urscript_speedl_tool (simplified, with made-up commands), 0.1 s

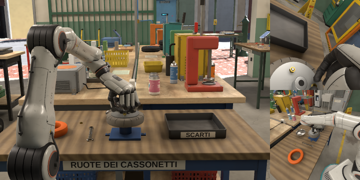R -53 412 1321, 4 100 -1, 91 -4 -41, 3, tips 25 49 154, 26 85 156, 9 62 105, -14 57 94, -30 55 85. Base. Camera 523, 0 22 97, 100 2 0

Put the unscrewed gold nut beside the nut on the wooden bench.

speedl(in_tool([0.004, -0.007, -0.001, 0.00, -0.04, 0.99]), a=5)
rq_move(249)
set_thumb([0.000, 0.000, 0.000])
set_index([0.000, 0.000, 0.000])
set_middle([0.000, 0.000, 0.000])
set_ring([0.000, 0.000, 0.000])
set_little([0.000, 0.000, 0.000])
set_base([0.000, 0.000, 0.00])
